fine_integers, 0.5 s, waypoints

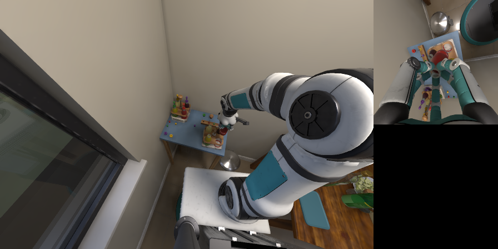R 461 -4 306, 19 -19 -96, -9 97 -21, 20, tips 0 -18 145, 16 -5 145, 11 14 145, -10 14 145, -17 -5 145. Base. Camera 10 194 945, 55 6 -83, 10 -99 0
46123,-436,30577,-1690,29434,-3009,1963,0,-1790,14462,1635,-530,14469,1092,1437,14504,-1015,1426,14515,-1737,-531,14519,0,0,0

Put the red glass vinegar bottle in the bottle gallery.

45658,-634,19893,-1548,29498,-3064,473,0,-714,13883,29,48,13469,9,55,13510,-17,-47,13433,35,-25,13516,3,8,0
